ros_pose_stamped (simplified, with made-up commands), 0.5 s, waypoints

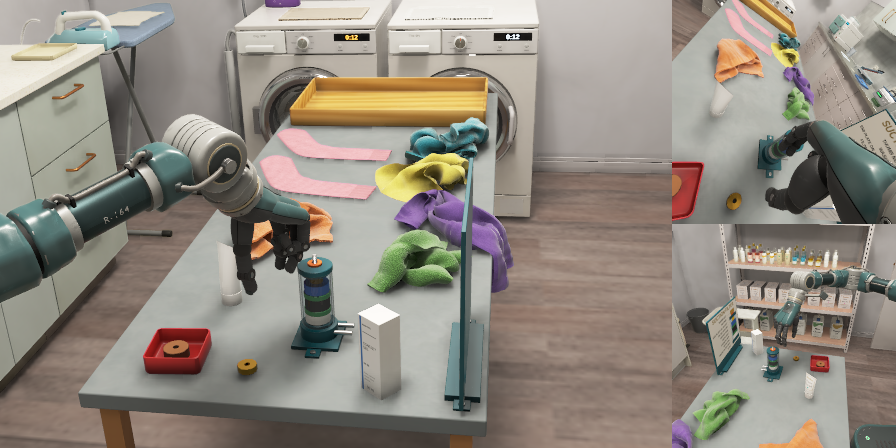R 552 -149 129, 0 0 -100, 58 82 0, 53, tips 15 12 125, 23 81 125, 7 81 125, -10 40 66, -21 39 60. Base. Camera 654 -1122 629, -1 91 -41, 100 -1 -5
pose: {position: {x: 0.5522, y: -0.1487, z: 0.1295}, orientation: {x: -0.304, y: -0.953, z: 0.002, w: 0.001}}
gripper: {position: 0.0534}
thumb: {thumb_x: 0.0149, thumb_y: 0.0123, thumb_z: 0.1246}
index: {index_x: 0.0234, index_y: 0.0807, index_z: 0.1254}
middle: {middle_x: 0.0065, middle_y: 0.0807, middle_z: 0.1251}
ring: {ring_x: -0.0098, ring_y: 0.0399, ring_z: 0.0660}
little: {little_x: -0.0215, little_y: 0.0392, little_z: 0.0596}
base: {forward: 0.0000, left: 0.0000, turn_left: 0.000}

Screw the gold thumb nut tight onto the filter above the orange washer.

pose: {position: {x: 0.5186, y: -0.1781, z: 0.0614}, orientation: {x: -0.202, y: -0.979, z: 0.001, w: 0.000}}
gripper: {position: 0.0532}
thumb: {thumb_x: 0.0149, thumb_y: 0.0122, thumb_z: 0.1246}
index: {index_x: 0.0233, index_y: 0.0806, index_z: 0.1254}
middle: {middle_x: 0.0065, middle_y: 0.0809, middle_z: 0.1250}
ring: {ring_x: -0.0098, ring_y: 0.0399, ring_z: 0.0661}
little: {little_x: -0.0211, little_y: 0.0390, little_z: 0.0596}
